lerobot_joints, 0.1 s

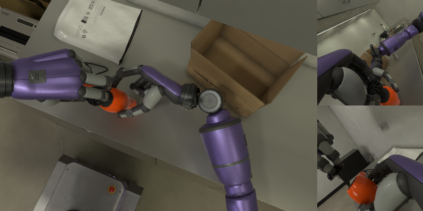R joints 51 43 -47 97 123 -64 11, 628 -105 138, -66 65 -38, 71 71 0, 79, tips 26 30 217, 41 137 219, 10 133 219, -17 75 98, -39 73 89. L joints 96 35 -74 131 61 -59 42, 583 -59 283, 26 -26 -93, -43 83 -36, 48, tips 26 -43 217, 41 -117 219, 11 -117 219, -17 -75 98, -39 -73 89. Torso joints 402. Camera 419 -345 1129, 24 9 -97, 38 -93 0
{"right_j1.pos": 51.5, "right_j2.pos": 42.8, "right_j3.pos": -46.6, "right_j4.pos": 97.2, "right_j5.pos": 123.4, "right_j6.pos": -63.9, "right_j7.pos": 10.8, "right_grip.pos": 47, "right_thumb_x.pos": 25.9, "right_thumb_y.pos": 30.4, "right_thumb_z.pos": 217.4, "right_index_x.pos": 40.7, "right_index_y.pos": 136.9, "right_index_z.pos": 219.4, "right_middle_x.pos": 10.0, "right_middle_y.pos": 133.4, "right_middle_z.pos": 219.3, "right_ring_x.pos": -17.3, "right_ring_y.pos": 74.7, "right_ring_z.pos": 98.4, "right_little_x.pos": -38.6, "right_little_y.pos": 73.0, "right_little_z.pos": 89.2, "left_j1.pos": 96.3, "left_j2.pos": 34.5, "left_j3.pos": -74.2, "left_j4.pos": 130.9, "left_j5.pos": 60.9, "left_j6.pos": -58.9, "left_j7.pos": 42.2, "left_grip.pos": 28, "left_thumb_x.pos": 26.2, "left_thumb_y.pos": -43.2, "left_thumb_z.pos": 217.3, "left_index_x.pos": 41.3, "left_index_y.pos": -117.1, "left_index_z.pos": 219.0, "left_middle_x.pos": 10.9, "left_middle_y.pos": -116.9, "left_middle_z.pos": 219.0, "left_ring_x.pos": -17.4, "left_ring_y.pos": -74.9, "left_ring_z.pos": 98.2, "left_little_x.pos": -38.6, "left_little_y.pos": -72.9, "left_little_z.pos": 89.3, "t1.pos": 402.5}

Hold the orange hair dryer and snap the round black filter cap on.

{"right_j1.pos": 51.4, "right_j2.pos": 42.8, "right_j3.pos": -46.4, "right_j4.pos": 97.3, "right_j5.pos": 123.5, "right_j6.pos": -63.8, "right_j7.pos": 10.7, "right_grip.pos": 38, "right_thumb_x.pos": 28.9, "right_thumb_y.pos": 62.8, "right_thumb_z.pos": 211.4, "right_index_x.pos": 40.3, "right_index_y.pos": 123.4, "right_index_z.pos": 218.1, "right_middle_x.pos": 10.1, "right_middle_y.pos": 115.5, "right_middle_z.pos": 214.4, "right_ring_x.pos": -17.5, "right_ring_y.pos": 75.2, "right_ring_z.pos": 98.2, "right_little_x.pos": -37.5, "right_little_y.pos": 72.2, "right_little_z.pos": 89.7, "left_j1.pos": 96.3, "left_j2.pos": 34.5, "left_j3.pos": -74.2, "left_j4.pos": 131.0, "left_j5.pos": 60.8, "left_j6.pos": -58.9, "left_j7.pos": 42.2, "left_grip.pos": 20, "left_thumb_x.pos": 27.8, "left_thumb_y.pos": -74.3, "left_thumb_z.pos": 209.3, "left_index_x.pos": 39.3, "left_index_y.pos": -103.0, "left_index_z.pos": 214.8, "left_middle_x.pos": 10.5, "left_middle_y.pos": -100.3, "left_middle_z.pos": 213.0, "left_ring_x.pos": -17.6, "left_ring_y.pos": -75.4, "left_ring_z.pos": 97.9, "left_little_x.pos": -37.6, "left_little_y.pos": -72.3, "left_little_z.pos": 89.2, "t1.pos": 402.6}
